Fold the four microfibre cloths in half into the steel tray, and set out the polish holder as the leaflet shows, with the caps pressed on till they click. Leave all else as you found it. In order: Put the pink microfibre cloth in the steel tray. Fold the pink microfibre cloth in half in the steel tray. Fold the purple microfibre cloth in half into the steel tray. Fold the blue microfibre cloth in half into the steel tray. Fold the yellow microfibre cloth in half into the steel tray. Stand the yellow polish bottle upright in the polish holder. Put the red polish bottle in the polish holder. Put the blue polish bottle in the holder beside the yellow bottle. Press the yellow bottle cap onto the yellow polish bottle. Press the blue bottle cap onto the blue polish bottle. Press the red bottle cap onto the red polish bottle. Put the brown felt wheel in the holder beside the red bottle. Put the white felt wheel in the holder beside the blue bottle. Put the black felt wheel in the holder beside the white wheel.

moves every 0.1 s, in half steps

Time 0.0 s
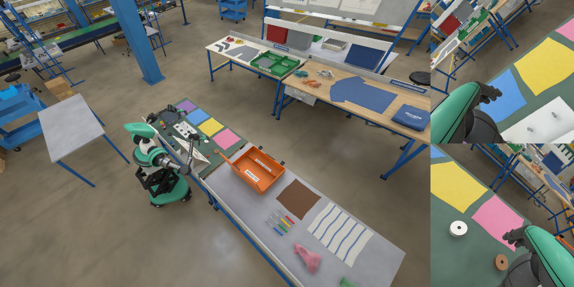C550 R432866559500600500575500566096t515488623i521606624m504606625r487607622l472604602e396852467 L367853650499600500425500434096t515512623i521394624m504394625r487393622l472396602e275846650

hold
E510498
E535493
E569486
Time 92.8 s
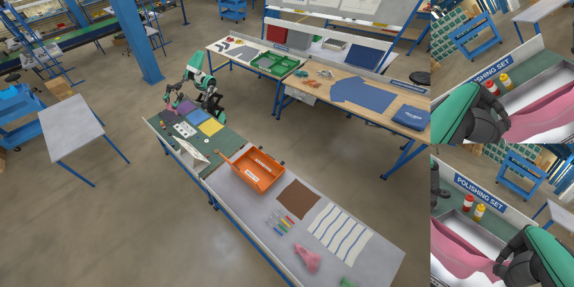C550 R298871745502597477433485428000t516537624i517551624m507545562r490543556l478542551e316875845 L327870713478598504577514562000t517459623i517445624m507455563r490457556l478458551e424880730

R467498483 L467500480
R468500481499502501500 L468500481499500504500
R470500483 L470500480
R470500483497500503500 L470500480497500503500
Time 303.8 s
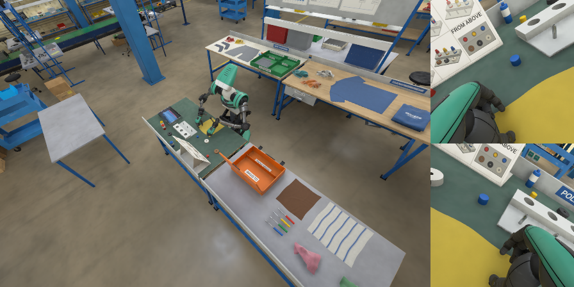C550 R409909661512598487428500431022t515520624i515573625m506543574r490540566l479539559e416882767 L442908624489598514577500564022t515479625i515428626m507456574r490459566l479461560e548883620

Rt501518496i502483496 Lt501497500i500504500
Rt501517496i502481496m500500497r500500497l501501497 Lt500494500i500507500
Rt501512497i502483496m500500497r500500497l501501498
Rt500508498i501488497m500500497l501501498 L502510501t500496499i500506499
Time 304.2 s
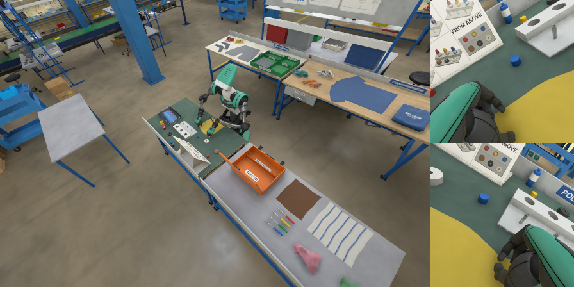C550 R409910661512598488428500431000t517540620i517556621m506543569r490540562l479540555e416882767 L442907624489598514577500564022t514479625i515429627m507456574r490459566l479461560e548883620

R498500499500500500500t498491504i498513503m500500504r500500504l500499504 L500500500500500500500t501489498i501513497m500500499l500500499
Rt499491505 Lt502482496i503520495m500500497r500500497l500500497
Rt499494504i498515504 L500500500t502479494i503521493l501500497
Rt499499502 Li502514495m500500497r500500497
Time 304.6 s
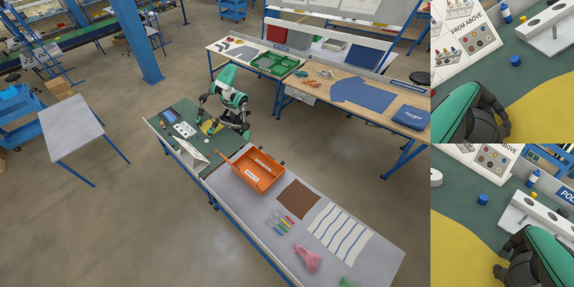C550 R409909661512598487428500431003t516537623i515567625m506543574r490540566l479539559e416882767 L442907624489598514577500564000t516461621i517449621m507456571r490460563l479461557e548883620

Rt499501501 Lt500491497i501508497m500500497r500500497l501499497
Rt499502501 Lm500500497
Lt499510504i498489504m499500500r500500499l500500499
Rt500503500 Lt499504503i498493504m500500505r500500505l500501505
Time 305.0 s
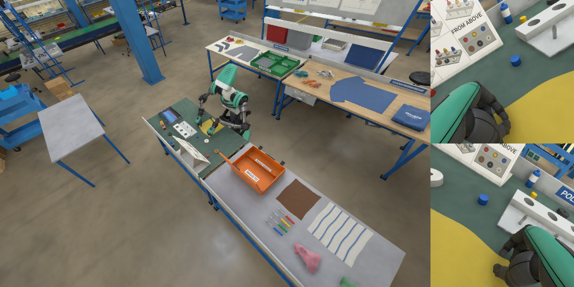C550 R409909661512598487428500431003t515539624i515570625m506543574r490540566l479539559e416882767 L442907624489598514577500564000t515464623i517445623m506456569r490460561l479461555e548883620

Rt500504500 Lt499502503
Lt500496501i500502501m500500504
Rt500502499i501497500 Lt500495500i501505500
Rt501511496i502488498m500500498r500501498l500500499 Lt500494500i501505500
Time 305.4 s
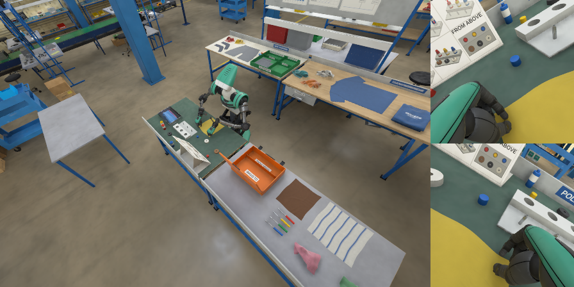C550 R409909661512598487428500431001t515539625i516568625m506543574r490540566l479539559e416882767 L442907624489598514577500564000t515461624i516445626m506456574r490460566l479461560e548883620

Rt500501500i500496500m500501500r500501500l500500501 Lt500495500i501505500
Rt499499500i499497500 Lt500495500i500505499
Ri499498501r500500501 Lt500494500i501506499
R500504500t499497500 Li501506498
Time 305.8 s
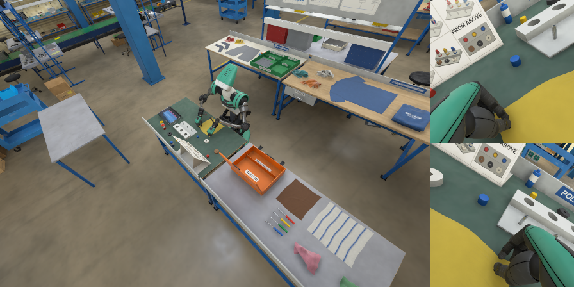C550 R409909661512598487428500431000t515541624i515563626m507544574r490541566l478539560e416882767 L442907624489598514577500564000t515459626i517448626m506456574r490460566l479461560e548883620

R499500502t499493500 L500496500t500495499i500503499
R500496503t500485500i500504499 L500494500t500498499i499499500
R502492504t500481500i500511499 L502490501t500508499i498488501
R505490504i500512499 L502492504t501515499i498480501
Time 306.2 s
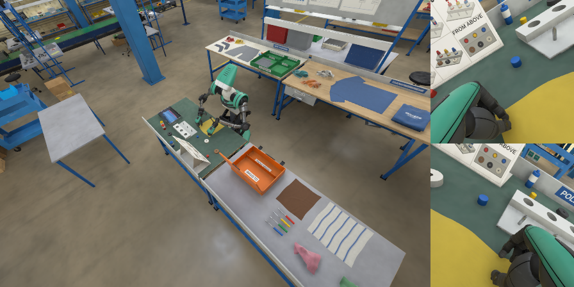C550 R409908661512598487428500431017t515524624i515569625m507544574r490541566l478539560e416882767 L442906625489598514577500564000t515463626i516445627m506456574r490460566l479461560e548883620

R505494507t500493500i500508500 L502496504t501519499i499482500
R505498507501500498500i500502500 L503498503501500498500t500514499i499486498
R506500505i500500501 L503500503i500493498
R503498503
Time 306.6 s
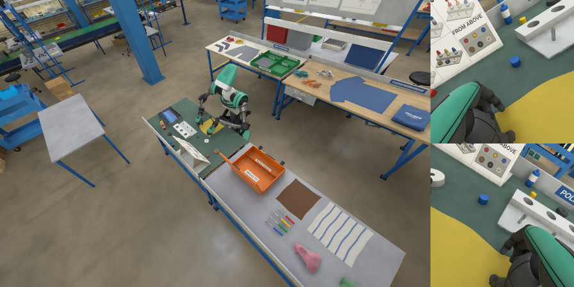C550 R410907662513598488428501431023t515520624i515574625m507544574r490541566l478539560e416882768 L442906625490598515577499564022t515479624i515427625m506456574r490460566l479461560e548883620

L502500501498500499500i500499500
hold
R500500500
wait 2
R502502501 L500502500
R506504505 L499508502
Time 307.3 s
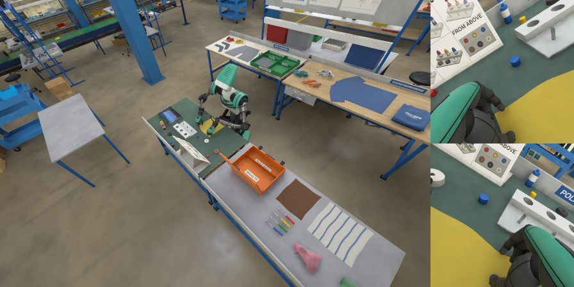C550 R410907662513598488428501431023t515520624i515573626m507544574r490541566l478539560e416882768 L442906625490599514577499564023t515480624i515427625m506456574r490460566l479461560e548883620

R512508508 L499514502
R510512506 L499516502
R506516502 L500514500
R503520500 L502516501
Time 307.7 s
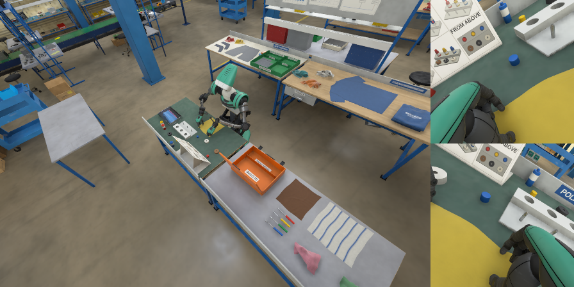C550 R412909663512598487428500431024t515520624i515574626m507544574r490541566l478539560e417882770 L442908625489599514577499564023t515480624i515427625m506456574r490460566l479461560e548883620

R502520501 L502518501
R502518501i500499500 L500516500
R500516500i500498500 L498514499
R500514500t500501500i500497499 L498512499i500502500
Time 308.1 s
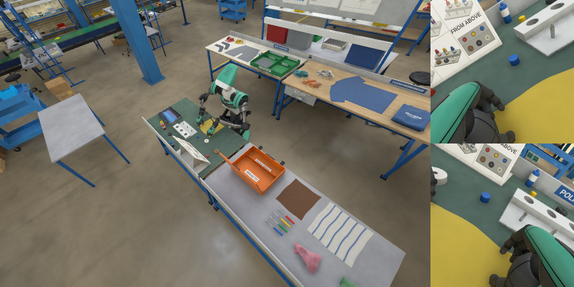C550 R412909663512598487428499431024t515521624i515574625m507544574r490541566l478539560e417882770 L442908625489598514577500564023t515480624i515426625m506456574r490460566l479461560e548883620

R502512501t500507499i500492499m500499499r500500498l500500498 L500510500
Rt501513498i501487498m500500497r500500497l501500497
R500510503t501519496i502480496
Rt501512497i502482496m500500497r500500497l501501497
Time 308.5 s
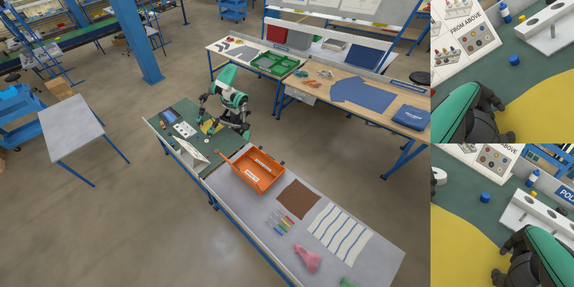C550 R412909663512598487428500431009t516532622i515569625m507544571r490540564l479539557e417882770 L442908625489598514577499564024t515480624i515427625m506456574r490460566l479461560e548883620

R503510503t499488502i500504501m500500502r500500502l500500502 Lt501499500
Ri499513503m500499503r500500502l500500502
Ri498517503l500499502
Rt499488502i498517502m500500502r500500502l500500501
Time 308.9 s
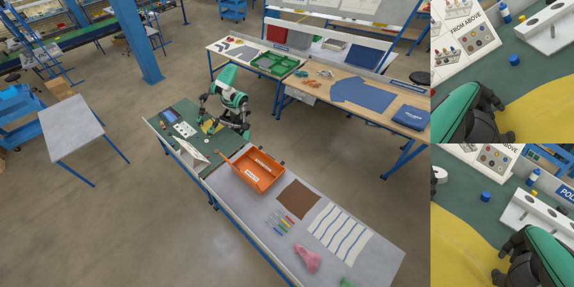C550 R412909664512598487428500431011t516528623i516565624m507543573r490540565l479539559e417882770 L442908625489598514577500564023t515480624i515427625m506456574r490460566l479461560e548883620

Rt499488502i498517502r500500501l500500501 Lt501499501
Rt499486502i498517502
Rt498485502i498516502 Lt500497500i500504500
Rt498485502i498516501 L500510500t500494500i500506500
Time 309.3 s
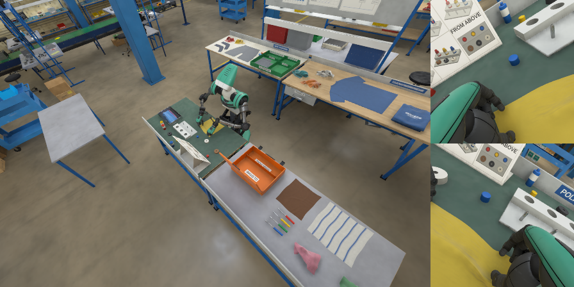C550 R412909664512598487428500431015t516527623i515570625m507543574r490540566l479539559e417882770 L442908625490598514577499564023t515479625i515426626m506456574r490460566l479461560e548883620

Rt498484502
Rt499483501i499515500 Li500502500
Rt498483501i499506500 Lt501490498i501510498m500500499r500500499l500499499
Rt498483501i501492500 Lt501482496i502517496m500500497r500500497l500500498
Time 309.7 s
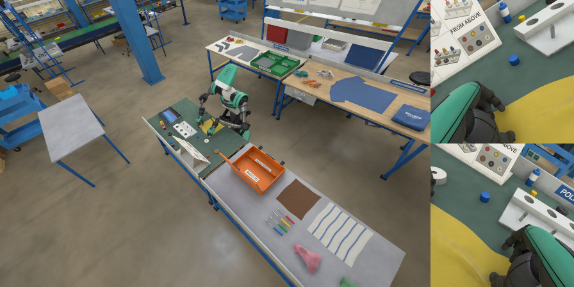C550 R412909663513598487428500431026t516523624i514585626m507543574r490540566l479539559e417882769 L442908625490598514577499564022t515479625i515428626m506457574r490460566l479461560e548883620

Rt497484501i501489500 Lt502475493i503523493l501500497
R503512503503500500500i501491499 Li502515495m500500497r500500497l501500497
Lt501483495i501508498m500500497r500500497
Rt496489500 Lm500500497r500500497l501500497
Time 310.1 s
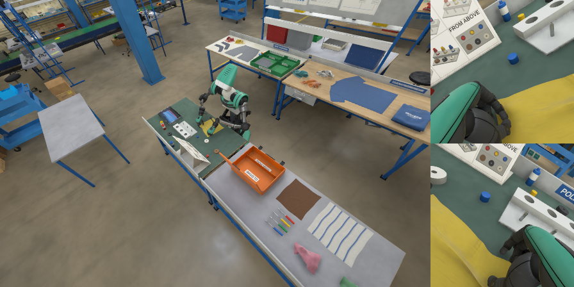C550 R412909663513598488427501431026t517518625i515573625m507543574r490540566l479539559e417882769 L442909626490598514577498564000t517461621i518449620m506456570r490460562l479461556e548884621

L500502497t500491498i500504499m500500497r500500497l500500498
Rt496491500 Lt498512503i498492504m500500505r500500505l500500504
Rt495492500 Lt498512503
Li499495504
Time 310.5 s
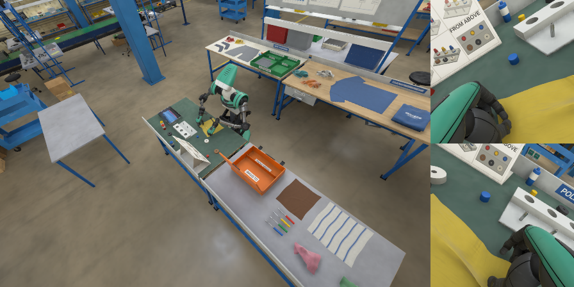C550 R412909663513598488427501431026t516517625i515573625m507543574r490540566l479539559e417882769 L442908625490598514577499564000t517463622i517446623m506457573r490460565l479461558e548883621

R503508503t495493499 L500500500i499497502
R502506504t495494499 L500498500t499505502i499490502
R500500503t495495500 L497492497t499509501i498481501
R500494503t495497500 L497486497t499514501i499476500
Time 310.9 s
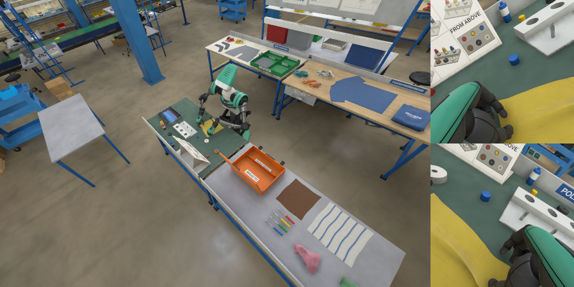C550 R412909664513598489427502431030t513513624i515573625m507543574r490540566l479539559e417882769 L442907625490599514577499564009t515471624i516437625m506456574r490460566l479461560e547883620

R503492505t497500500 L495488496t499511500i499485499
R506494508t502506500 L494494495t500504500i500497500
R511498512t504507500 L491498492i500503501
R514500515t504507500 L488500492
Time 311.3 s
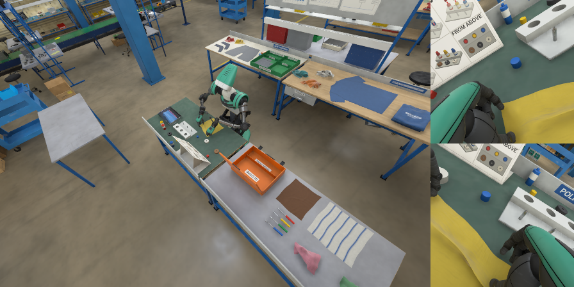C550 R413907665513599488428501431027t513517624i515573625m507543574r490540566l479539559e417882771 L440906624490599514577499564025t515480624i515425625m506456574r490460566l479461560e546883620

R515500513 L490500494i500502500
R512500511 L493500496t500499500
L496500499
hold
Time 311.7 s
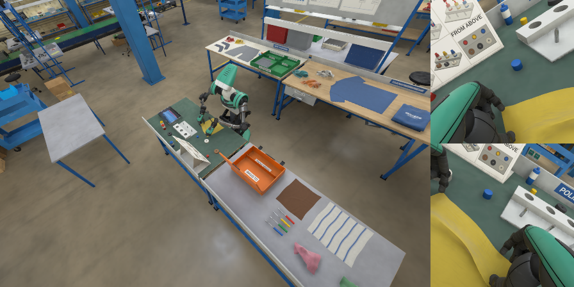C550 R416908667513599488428501431023t515521624i515573625m507543574r490540566l479539559e417882773 L439906623490599514577499564023t515480625i515427625m506456574r490460566l479461560e544883620

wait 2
Rt500501500i500499500 L500500500
R500496500t500504500i500496500 L498502506
R502492501 L492504512
R505494504t500501500i500500501 L491506513
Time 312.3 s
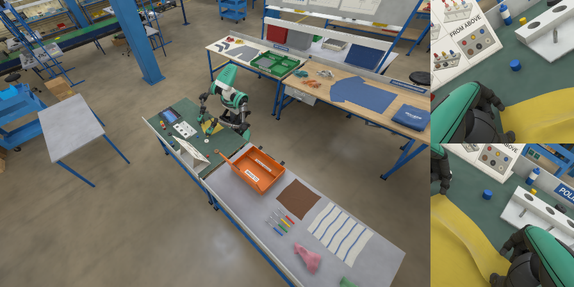C550 R416907667513599488428501431018t515523624i515570625m507543574r490540566l479539559e417882772 L438906624490599514577499564023t515479625i515427625m506456574r490460566l479461560e543883620

R508498507t501507499i501494499m500500499r500500499l500500499 L492508512
R506506505t500501500i500499500m499500500r500500501l501500500 L496510507
R503512503t501508498i501492498m500500499r500500499l501500499 L499512504
R503516500t499498501i499501501m500500501r500500501l500500501 L499514502
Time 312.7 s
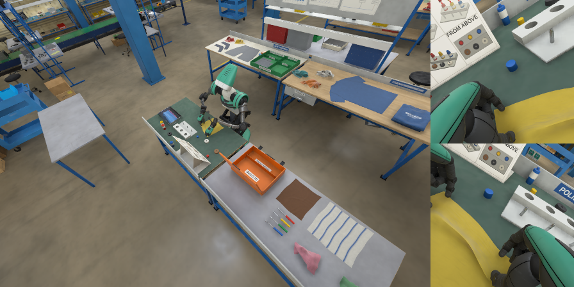C550 R417908668513599488428501431013t516527624i516567625m506543574r490540566l479539559e418882773 L437908626490599514577499564023t515480624i515427625m506456574r490460566l479461560e542884621

R501516498 L500516503500498500500
R500514497 L502514501
Rt500496500i500504500 L500512500t501500500
R500512500t500495500i500505500 L500510500i500501500
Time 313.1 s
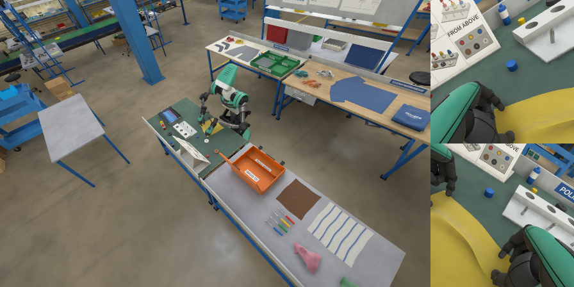C550 R417909668512598488428501431011t515528624i515565625m507543575r490540566l478539560e418882774 L437908626489599513576500564023t514479624i515426625m506456574r490460566l479461560e542884622

R500510500i499506501 L500508500
R500506500t499494501i499507501m500500499 Lt502500500
Ri499508502 Li500501500
Rt499494502 L500506500
Rt499494502i499508502
Rt499494501i499509501
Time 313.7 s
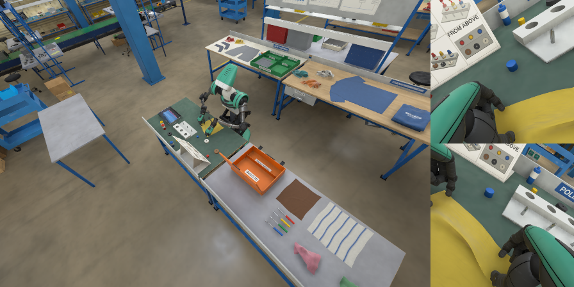C550 R417909668512598488428501431014t515526624i515567625m507544574r490540566l478539560e418882774 L437908626489599513577500564023t515480624i515427625m506456574r490460566l479461560e542885621

Rt499493501 Lt502500501
Rt499500501i499502501
Rt500504500i500497500
Rt500505500i500496500 Li500501500
Rt500507500i500494500 L500508500
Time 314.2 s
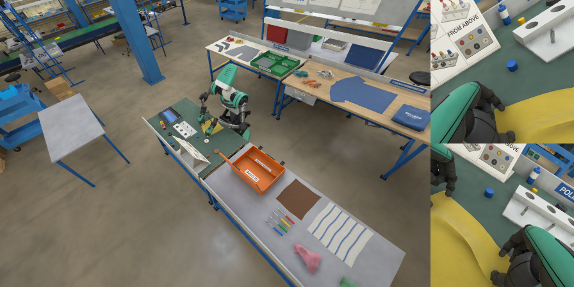C550 R417908668512598488428501431014t515527625i515569626m507543574r490540566l478539560e418882773 L437908626489599513577499564023t515479625i515427625m506456574r490460566l479461560e542884621

hold
Rt500503499i500497499 Lt502500500
Rt500511497i501488497r500500499l501500499
Rt501518494i503481494m500500497r500500497l501500497
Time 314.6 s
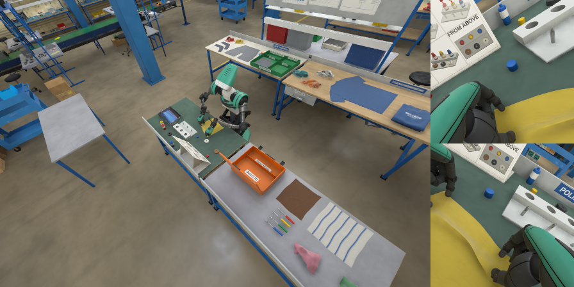C550 R417908668512598488428500431008t515532625i515567626m507543574r490540566l479539560e418882774 L437908626489599514577499564023t515479625i515427625m506456574r490460566l479461560e542884621

Rt502523492i504476492
Ri503483494m500500497r500500497l501500497
R502506501t501512495m500500497r500500497l501500497
Rm500500497r500500497
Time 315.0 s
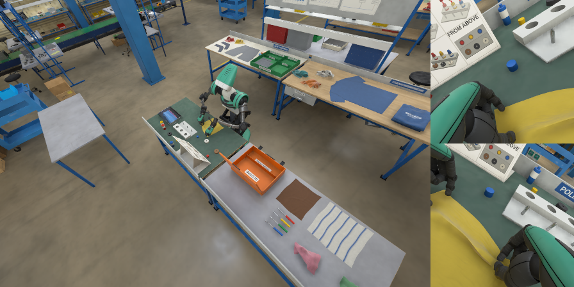C550 R417909668512599488428501431000t516542622i517557624m507544570r490540562l479539556e418882774 L437908626489599514577499564023t515480625i515427625m506456574r490460566l479461560e542884621

R500506500m500500497r500500497l500500498
Rt501512495m500500497r500500497l500500498
Rm500500497l500500498 Lt502500499
Rm500500497r500501497l500501498
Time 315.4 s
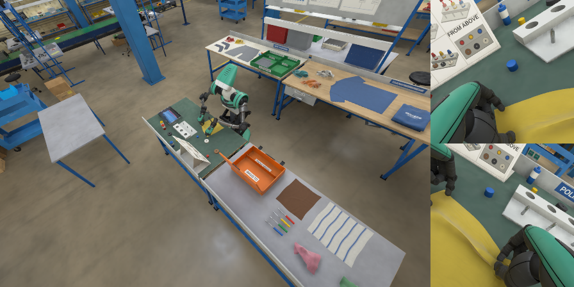C550 R417909668512598488428501431000t517542622i517557624m507544566r490540559l479539553e418882774 L437908626489599514577499564023t515480624i515427625m506456574r490460566l479461560e542884621

Rm500500497 Li499500500
Rm500501498 Lt500499500i500502500
Rm500501498r499501499l500501499 L502506501501500498500t499496501i500505500
hold
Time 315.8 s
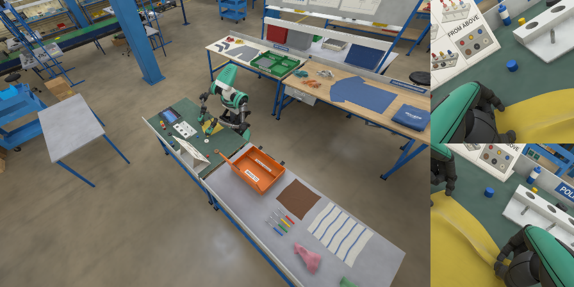C550 R417909668512598488428501431000t517542622i517557624m507545563r490541557l479540552e418882774 L437908626489598513576500564022t516479624i515428625m506456574r490460566l479461560e542885621

Rr499501499l500501499 L502508501t499496500
Rr500502499 Lt499495500i500507500
Lt499494500i500504500
Li500502500
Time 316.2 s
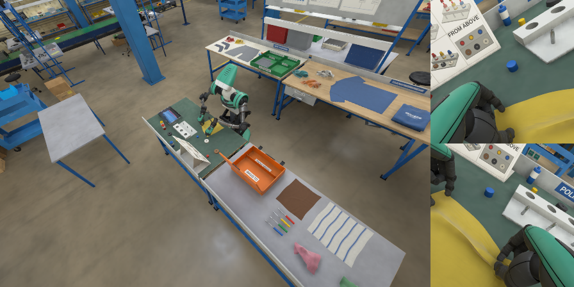C550 R417909668512598488428501431000t517542622i517557624m507545563r490543556l478541551e418882774 L437907626489598513576500564017t516475625i514428626m506456574r490460566l479461560e542885621

Lt499494499
Lt500493499
L500508500
Lt500496500
Lt500497500
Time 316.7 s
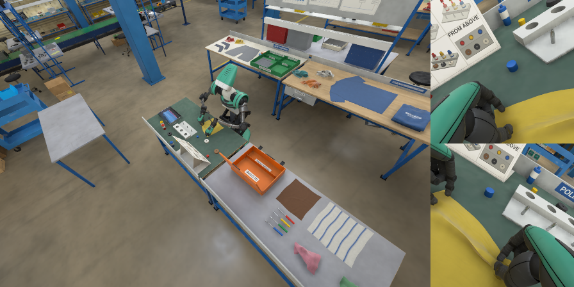C550 R417909668512598488428501431000t517542622i517557624m507545563r490543556l478541551e418882774 L437907626489598513576500564011t516468624i515429626m506456574r490460566l479461560e542885621

Lt499497500
Lt499496500
hold
Lt500496500
Lt500495499
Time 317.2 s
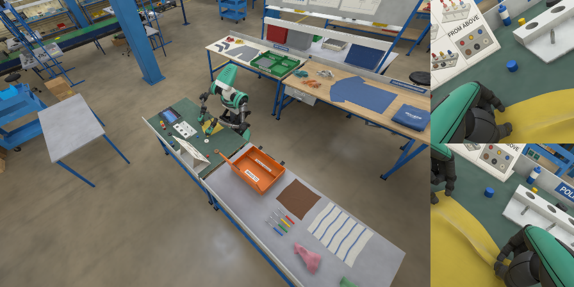C550 R417909668512598488428501431000t517542622i517557624m507545563r490543556l478541551e418882774 L437907626489598513576500564008t515465625i514428626m506456574r490460566l479461560e542885621

hold
Lt500494499
Lt500497500
hold
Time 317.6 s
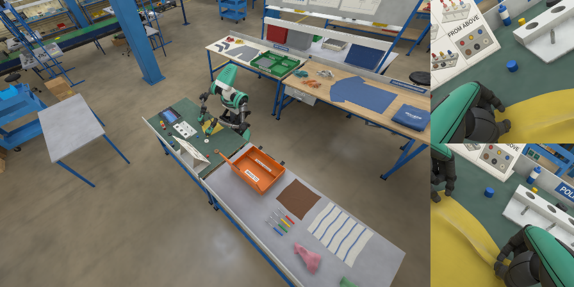C550 R417909668512598488428501431000t516542622i517557624m507545563r490543556l478541551e418882774 L437907626489598513576500564002t515460624i515429626m506456574r490460566l479461560e542885621

Lt500498500
Lt500497500
Lt500496500
Lt500496500
Lt500496500
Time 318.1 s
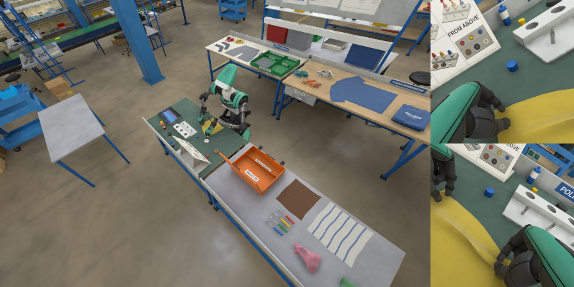C550 R417909668512598488428501431000t517542622i517557624m507545563r490543556l478541551e418882774 L437907626489598513576500564000t515456624i515429626m506456574r490460566l479461560e542885622

hold
L502510501i501504499
Lt500496498i501511498m500500499r500500499l500500499
L502508501t501488494i502519495m500500497r500500497l500500498
Lt502483491i504524493l501500497
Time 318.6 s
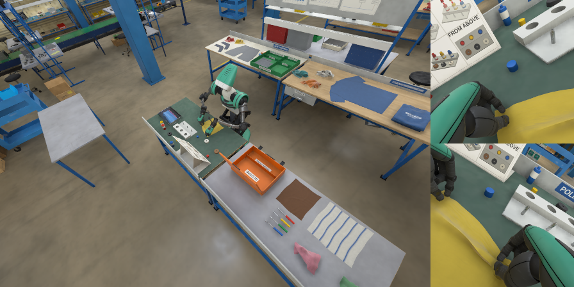C550 R417909668512598488428501431000t517541622i517557624m507545563r490543556l478541551e418882774 L437908626489598513576500564000t516449622i515435625m506456573r490460565l479461559e542885622

Li503518494m500500497r500500497
L502506501t501490495m500500497r500500497l501499497
Lm500500497r500500497
Lm500500497r500500497l500500498
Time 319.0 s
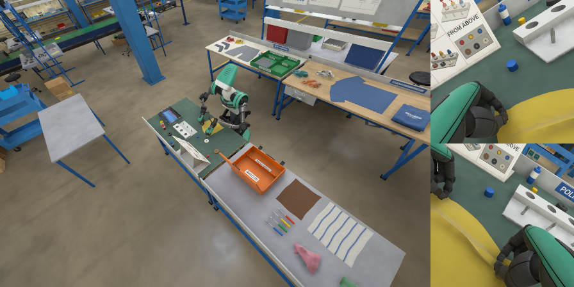C550 R417909668512598488428501431000t517541622i517557624m507545563r490543556l478541551e418882774 L437908626489598513576500564000t516447621i516438624m507456569r490460561l479460555e542885622

Lm500500497r500500497l500500498
Lm500500497l500500498
Lm500500497r500499497l500499498
L502500501m500500497
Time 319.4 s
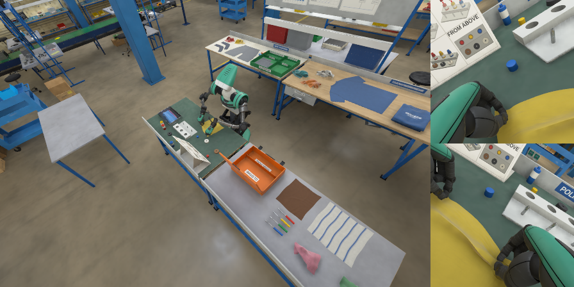C550 R417909668512598488428501431000t516541622i517557624m507545563r490543556l478541551e418882774 L437908626489598513576500564000t516447621i516438624m507456566r491460558l479460553e542885622

L502496501
L502492501t501498498i502510497m500500501r500500501l500500501
L500490500t499514502i500501500m500502504r500501502l500500503
L502492501t499525503i499493501m500500506r500501506l500501507
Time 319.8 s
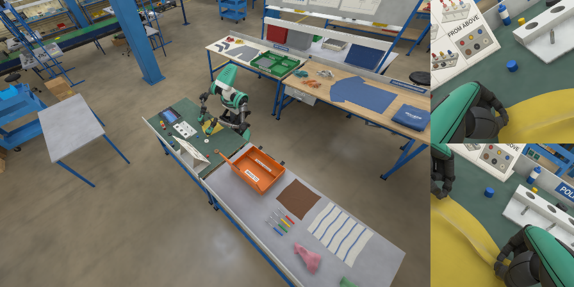C550 R417909668512598488428501431000t516541622i517557624m507545563r490543556l478541551e418882774 L437907626490599514576499564000t516451622i516440624m507457566r491459558l479460553e542884621

L505496504t499524503i499491502m500500505
L506500505m500500503
Lm500500502r500500502
L502500501m500500502r500500502
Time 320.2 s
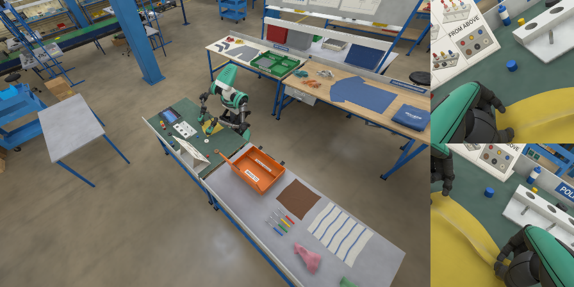C550 R417909668512598488428501431000t516541622i517557624m507545563r490543556l478541551e418882774 L438906627490598514576499564016t515475624i515431626m507457571r491460563l478461559e543884621

Lt500501500m499500502
Lm499500502r499500502
Lm500500502
Lm500499502
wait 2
L498504499
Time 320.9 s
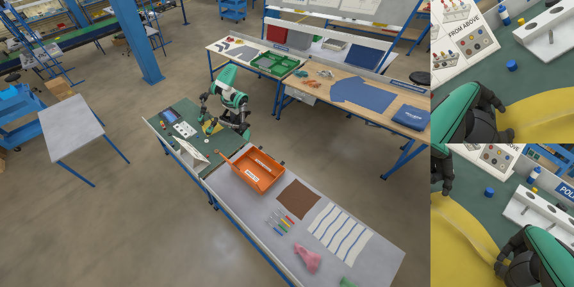C550 R417909668512598488428501431000t516541622i517557624m507545563r490543556l478541551e418882774 L438906627490598514577499564017t515475624i515431626m506456574r490460566l478460559e543884621

L496508499499500502500
L496514499
L496516499
L498516499
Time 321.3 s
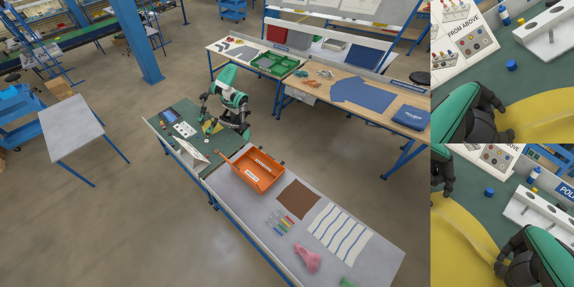C550 R417909668512599488428501431000t516542622i517557624m507545563r490543556l478541551e418882774 L437908627489598513577500564018t515477624i515431626m506456574r490460566l478460559e543885622

hold
L500512500i499499500
L498510499
Lt500499500
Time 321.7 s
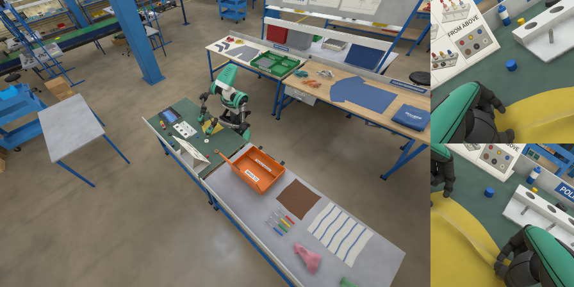C550 R417909668512598488428501431000t516542622i517557624m507545563r490543556l478541551e418882774 L437908627489598513577500564018t515477624i515432625m506456574r490460566l478460559e543885622

L501508498i499498500
hold
Li500498500
hold
Lt501498500
Lt500498500
Lt500495500i500504500
hold
